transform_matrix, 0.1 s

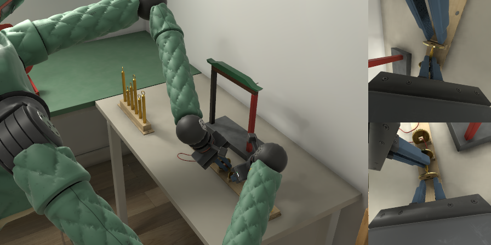R 665 -262 33, -1 64 -77, 100 2 0, 20. L 658 -202 36, 58 -8 -81, -81 -1 -58, 6. Camera 4 -1129 938, 40 74 -55, 88 -47 0
right matrix: -0.012 1.000 -0.013 0.665 0.768 0.018 0.641 -0.262 0.641 -0.002 -0.768 0.033; gripper: 0.020
left matrix: -0.034 -0.811 0.584 0.658 -0.997 -0.014 -0.078 -0.202 0.072 -0.585 -0.808 0.036; gripper: 0.006

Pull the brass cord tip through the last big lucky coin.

right matrix: -0.012 1.000 -0.013 0.665 0.768 0.018 0.641 -0.261 0.641 -0.003 -0.768 0.032
left matrix: -0.034 -0.809 0.586 0.659 -0.997 -0.009 -0.071 -0.206 0.063 -0.587 -0.807 0.037; gripper: 0.000
